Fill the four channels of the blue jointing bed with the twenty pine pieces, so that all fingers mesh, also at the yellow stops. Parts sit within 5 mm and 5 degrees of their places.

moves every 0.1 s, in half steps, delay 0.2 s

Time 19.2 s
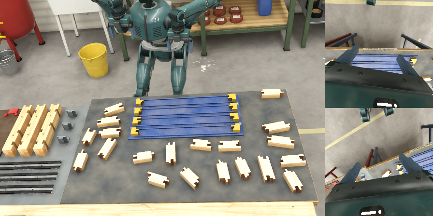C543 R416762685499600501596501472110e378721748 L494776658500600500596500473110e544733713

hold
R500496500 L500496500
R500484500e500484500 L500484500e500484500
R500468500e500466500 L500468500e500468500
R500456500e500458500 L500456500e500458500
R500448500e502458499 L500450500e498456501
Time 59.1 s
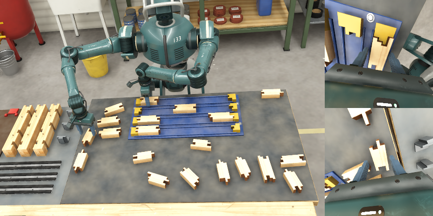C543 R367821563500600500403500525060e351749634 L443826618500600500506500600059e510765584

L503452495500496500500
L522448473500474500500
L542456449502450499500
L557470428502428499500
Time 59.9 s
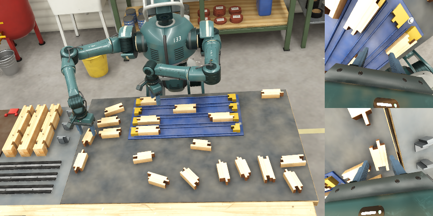C543 R367821563500600500403500525060e351749634 L457813601500600500449500586059e527759581

L569498412500412500500
L567500413499412498500
L569502412501410498500
L569504412500410500500
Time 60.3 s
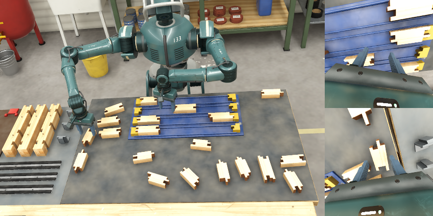C543 R367821563500600500403500525060e351749634 L472812582500600500406500535059e545758581

L569504412500412500500
L569506412499412498500
L567508413499412498500
L569512412500410500500
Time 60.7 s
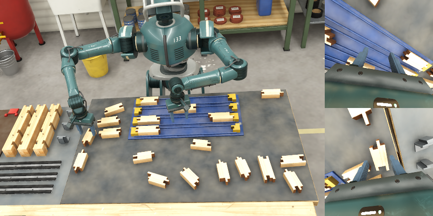C543 R367821563500600500403500525060e351749634 L487813562500600501405500468059e558759584

L567514414500412500500
L561516422499422498500
L552518433499434498500
L538522450498450501500
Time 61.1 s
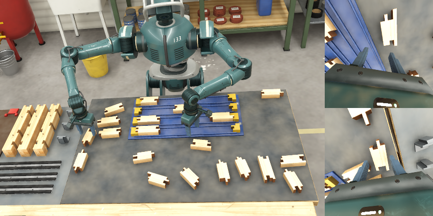C543 R367821563500600500403500525060e351749634 L501816543500600501445501416059e563760586

L524522468498468501500
L512514484499484498500
L503504495
hold
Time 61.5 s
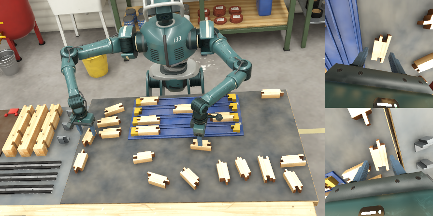C543 R367821563500600500403500525060e351749634 L509820534500600500476500403059e563763586

hold
L499508498
L499518496
L497530497
L498536499
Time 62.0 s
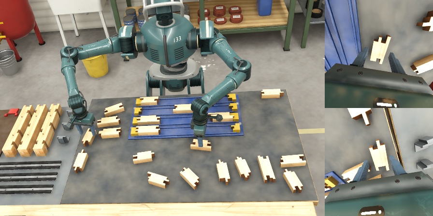C543 R367821563500600500403500525060e351749634 L509821533501600500477500403059e562763586

L500528500
L500516500499500502460
L500508500499500502460
L500502500500500500460
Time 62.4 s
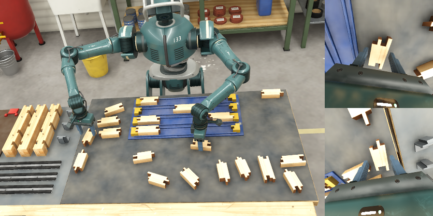C543 R367821563500600500403500525060e351749634 L509827533501600500476501403059e561766586

L500498500500500500460
L500498500500500500490
L502500499500500500490
L500494500500500500490
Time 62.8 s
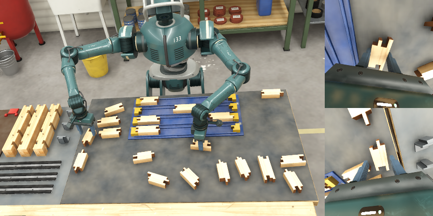C543 R367821563500600500403500525060e351749634 L509828533500600500476500403043e562767586

L500470500
L499446502500504500500
L487442514500524500500
L475452528500548500500
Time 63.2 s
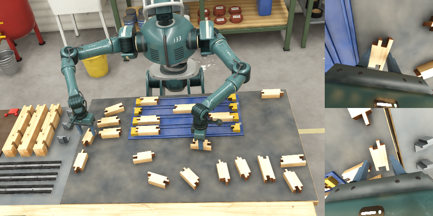C543 R367821563500600500403500525060e351749634 L509826533500600500476500403043e562765586

L465464539500568500500
L459474545500580500500e495482497
L457484547499584498500e491486496
L457486545500584500500e489488497
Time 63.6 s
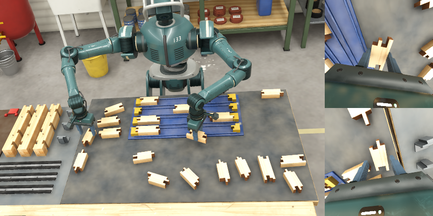C543 R367821563500600500403500525060e351749634 L504815538500600500446500416043e563761586

L457490547500584500500e488496495
L457490547500584500500e484498494
L457492547500584500500e486496496
L457494547500584500500
